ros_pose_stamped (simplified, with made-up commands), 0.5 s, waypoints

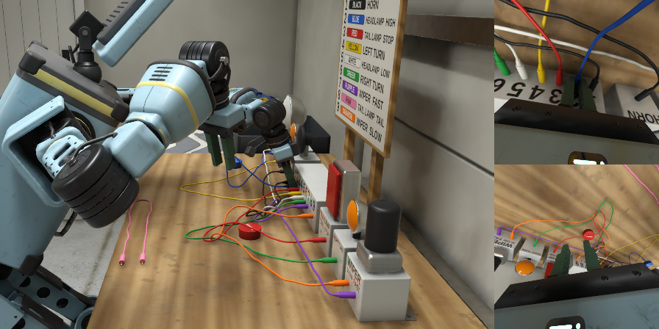R 369 -395 221, 23 14 -96, -49 87 1, 26. L 666 -88 44, 33 -10 -94, 26 97 -1, 10. Base. Camera 78 -1334 519, 33 90 -30, 94 -33 3
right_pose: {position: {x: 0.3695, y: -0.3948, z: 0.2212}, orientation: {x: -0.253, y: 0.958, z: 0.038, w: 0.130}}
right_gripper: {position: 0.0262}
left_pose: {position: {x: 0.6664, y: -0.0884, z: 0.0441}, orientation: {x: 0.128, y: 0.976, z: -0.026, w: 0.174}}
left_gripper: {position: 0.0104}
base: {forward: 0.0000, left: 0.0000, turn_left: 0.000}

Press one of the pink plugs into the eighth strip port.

right_pose: {position: {x: 0.3691, y: -0.3943, z: 0.2215}, orientation: {x: -0.253, y: 0.958, z: 0.037, w: 0.130}}
left_pose: {position: {x: 0.6646, y: -0.0869, z: 0.0443}, orientation: {x: 0.128, y: 0.977, z: -0.026, w: 0.170}}
left_gripper: {position: 0.0254}
base: {forward: -0.0004, left: 0.0003, turn_left: 0.001}
